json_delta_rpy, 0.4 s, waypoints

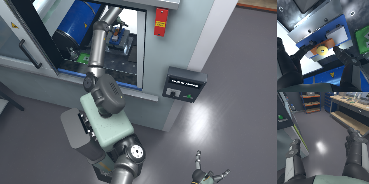R 400 -453 364, 89 27 -35, 32 -94 9, 126, tips 0 -75 145, 23 74 147, 0 74 147, -23 74 147. L 441 755 188, -1 -1 -100, -98 -20 1, 57, tips 0 38 145, 23 -103 129, 0 -36 147, -23 -103 129. Base. Camera 22 -381 1349, 23 41 -88, 88 -48 0

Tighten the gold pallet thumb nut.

{"right": {"position": {"x": -0.2, "y": -0.1, "z": 0.1}, "index": {"index_x": 0.0, "index_y": -0.1, "index_z": 0.0}, "middle": {"middle_x": 0.0, "middle_y": -0.1, "middle_z": 0.0}, "ring": {"ring_x": 0.0, "ring_y": -0.1, "ring_z": 0.0}}, "left": {"position": {"x": 0.2, "y": 0.3, "z": 2.6}, "rotation": {"roll": 0.3, "pitch": 0.0, "yaw": -3.5}, "thumb": {"thumb_x": 0.0, "thumb_y": -0.6, "thumb_z": -0.1}, "index": {"index_x": 0.0, "index_y": -0.6, "index_z": 0.4}, "middle": {"middle_x": 0.0, "middle_y": -0.1, "middle_z": 0.0}, "ring": {"ring_x": 0.0, "ring_y": -0.3, "ring_z": 0.1}}}
